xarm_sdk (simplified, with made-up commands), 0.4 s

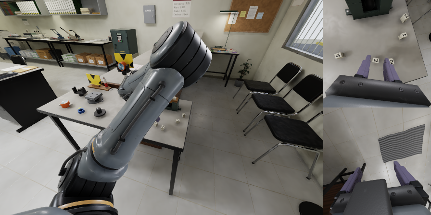R 462 46 707, 0 1 -100, -59 -81 -1, 94. L 257 598 919, 38 28 -88, 59 -81 0, 38. Base. Head 77 37. Camera 179 85 1392, 18 78 -61, 97 -22 0
right.set_servo_cartesian([461.7, 46.0, 706.8, -179.4, 0.7, -36.1])
right.set_gripper_position(850)
left.set_servo_cartesian([256.8, 598.4, 919.0, -179.8, -28.0, 35.7])
left.set_gripper_position(341)
base.move(0.0, 0.0, 0.0)
head.move(77.1, 37.3)

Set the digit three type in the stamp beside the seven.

right.set_servo_cartesian([461.5, 46.0, 706.7, -179.4, 0.7, -36.1])
left.set_servo_cartesian([257.1, 599.6, 891.4, -179.8, -27.9, 35.7])
